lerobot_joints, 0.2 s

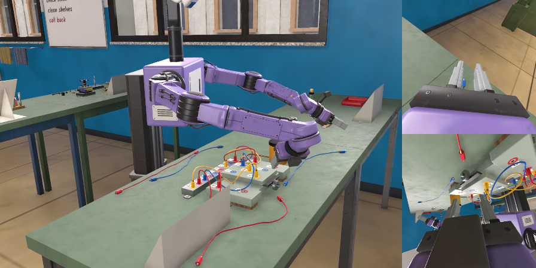R joints 88 58 79 62 -1 -120 107, 512 -346 143, -32 66 -68, -90 -44 0, 48. L joints 76 30 90 74 -143 -66 -80, 757 194 135, 85 18 -50, 21 -98 0, 27. Torso joints 831. Base. Camera 552 -1553 605, -24 93 -29, 97 24 -3
{"right_j1.pos": 87.6, "right_j2.pos": 57.7, "right_j3.pos": 78.8, "right_j4.pos": 62.1, "right_j5.pos": -1.2, "right_j6.pos": -119.6, "right_j7.pos": 106.6, "right_grip.pos": 51, "left_j1.pos": 76.1, "left_j2.pos": 30.5, "left_j3.pos": 89.8, "left_j4.pos": 74.4, "left_j5.pos": -142.6, "left_j6.pos": -66.1, "left_j7.pos": -80.0, "left_grip.pos": 29, "t1.pos": 831.5, "forward.pos": 0.0, "left.pos": 0.0, "turn_left.pos": 0.0}

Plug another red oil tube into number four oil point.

{"right_j1.pos": 83.4, "right_j2.pos": 55.4, "right_j3.pos": 77.8, "right_j4.pos": 58.5, "right_j5.pos": -2.9, "right_j6.pos": -115.8, "right_j7.pos": 100.3, "right_grip.pos": 51, "left_j1.pos": 76.1, "left_j2.pos": 30.3, "left_j3.pos": 89.7, "left_j4.pos": 74.2, "left_j5.pos": -142.6, "left_j6.pos": -66.0, "left_j7.pos": -80.1, "left_grip.pos": 29, "t1.pos": 831.4, "forward.pos": -0.1, "left.pos": 0.0, "turn_left.pos": 0.0}
